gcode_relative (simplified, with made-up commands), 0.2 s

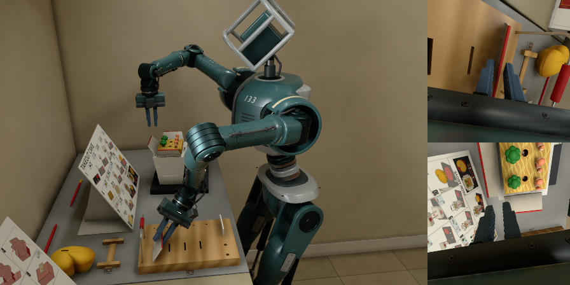R 398 -297 291, 0 0 -100, -98 19 0, 14. L 463 161 63, 63 21 -75, 78 -14 61, 17. Base. Camera 590 1243 836, -26 -89 -38, -96 29 -2

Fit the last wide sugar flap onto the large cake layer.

T2 G91 G1 X0.0 Y0.0 Z0.0 A0.0 B0.0 C0.0 S6.1
